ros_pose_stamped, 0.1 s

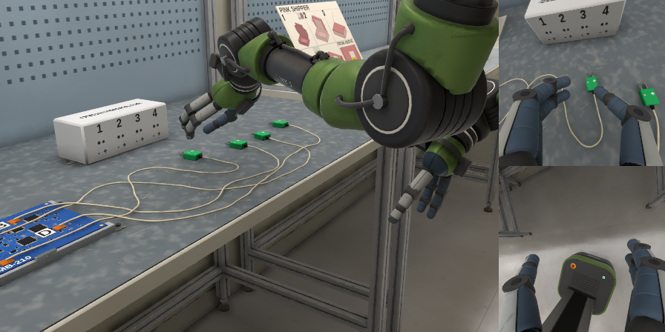R 432 -37 787, 21 34 -92, 33 -91 -26, 126, tips 0 -75 146, 12 74 147, -12 74 147. L 705 264 933, 63 39 -67, 34 -92 -21, 35, tips 0 27 146, 12 -25 147, -12 -25 147. Camera -178 629 1190, 83 -44 -33, -48 -88 -3
right_pose: {position: {x: 0.4317, y: -0.0369, z: 0.7866}, orientation: {x: -0.968, y: -0.149, z: -0.130, w: 0.154}}
right_gripper: {position: 0.1261}
right_thumb: {thumb_x: 0.0000, thumb_y: -0.0748, thumb_z: 0.1456}
right_index: {index_x: 0.0115, index_y: 0.0736, index_z: 0.1467}
right_middle: {middle_x: -0.0115, middle_y: 0.0736, middle_z: 0.1467}
left_pose: {position: {x: 0.7048, y: 0.2637, z: 0.9335}, orientation: {x: -0.906, y: -0.119, z: -0.369, w: 0.167}}
left_gripper: {position: 0.0345}
left_thumb: {thumb_x: 0.0000, thumb_y: 0.0267, thumb_z: 0.1456}
left_index: {index_x: 0.0115, index_y: -0.0249, index_z: 0.1466}
left_middle: {middle_x: -0.0115, middle_y: -0.0249, middle_z: 0.1466}

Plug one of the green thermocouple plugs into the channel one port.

right_pose: {position: {x: 0.4316, y: -0.0372, z: 0.7600}, orientation: {x: -0.968, y: -0.149, z: -0.130, w: 0.154}}
left_pose: {position: {x: 0.7050, y: 0.2637, z: 0.9337}, orientation: {x: -0.906, y: -0.119, z: -0.369, w: 0.168}}
left_gripper: {position: 0.0346}
left_thumb: {thumb_x: 0.0000, thumb_y: 0.0262, thumb_z: 0.1450}
left_index: {index_x: 0.0115, index_y: -0.0245, index_z: 0.1464}
left_middle: {middle_x: -0.0115, middle_y: -0.0245, middle_z: 0.1464}
